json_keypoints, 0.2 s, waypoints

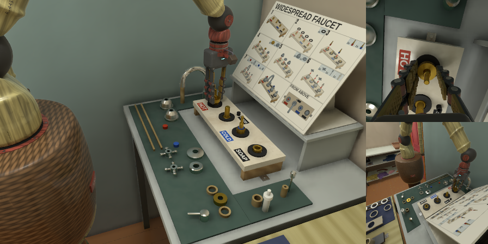R 608 338 91, -1 -1 -100, 90 43 -1, 35. Camera 398 -597 599, 8 83 -55, 100 -10 -1
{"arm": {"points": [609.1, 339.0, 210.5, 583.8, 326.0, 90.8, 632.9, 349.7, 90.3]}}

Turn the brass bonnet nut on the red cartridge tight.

{"arm": {"points": [609.9, 339.6, 210.7, 583.8, 338.3, 91.1, 632.7, 337.3, 90.4]}}
